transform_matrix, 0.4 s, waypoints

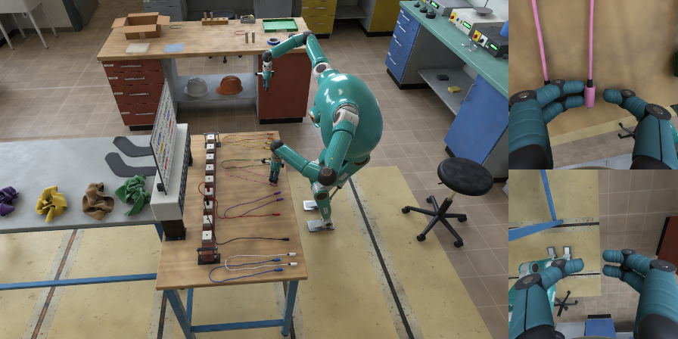R 396 -445 123, 1 0 -100, 0 -100 0, 24, tips 0 -21 129, 12 20 130, -12 20 130. L 412 295 -1, 0 -1 -100, -40 -92 1, 24, tips 0 21 130, 12 -20 130, -12 -20 130. Base. Camera 601 1529 1300, -4 -71 -70, -100 7 -1
right matrix: 1.000 -0.002 0.013 0.396 -0.002 -1.000 -0.004 -0.445 0.013 0.004 -1.000 0.123; gripper: 0.024; thumb: 0.000 -0.021 0.129; index: 0.012 0.020 0.130; middle: -0.012 0.020 0.130
left matrix: 0.917 -0.399 -0.003 0.412 -0.399 -0.917 -0.008 0.295 0.000 0.009 -1.000 -0.001; gripper: 0.024; thumb: 0.000 0.021 0.130; index: 0.012 -0.020 0.130; middle: -0.012 -0.020 0.130
base: 0.000 0.000 0.000

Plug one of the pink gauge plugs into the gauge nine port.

right matrix: 1.000 -0.002 0.013 0.397 -0.002 -1.000 -0.005 -0.445 0.013 0.004 -1.000 0.122; gripper: 0.023
left matrix: 0.917 -0.399 -0.002 0.412 -0.399 -0.917 -0.008 0.295 0.001 0.008 -1.000 -0.002; gripper: 0.011; thumb: 0.000 0.015 0.130; index: 0.012 -0.012 0.131; middle: -0.012 -0.012 0.131
